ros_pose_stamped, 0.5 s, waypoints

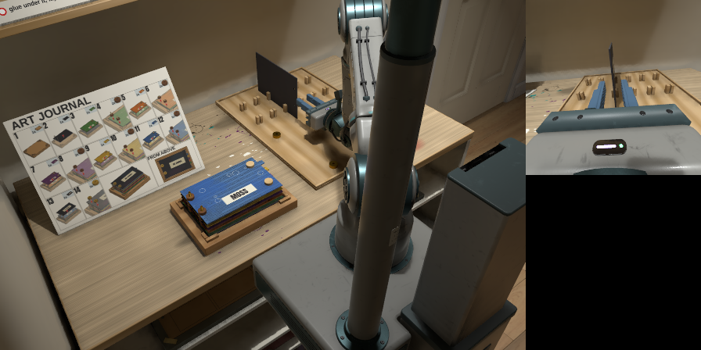R 599 -249 95, 100 1 -1, 1 -100 -1, 28. Base. Camera -355 493 863, 64 -39 -66, -56 -83 -5
pose: {position: {x: 0.5992, y: -0.2488, z: 0.0952}, orientation: {x: -0.709, y: -0.001, z: -0.705, w: 0.006}}
gripper: {position: 0.0280}
base: {forward: 0.0000, left: 0.0000, turn_left: 0.000}

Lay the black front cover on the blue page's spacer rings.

pose: {position: {x: 0.6452, y: -0.2462, z: 0.0821}, orientation: {x: -0.709, y: 0.002, z: -0.705, w: 0.003}}
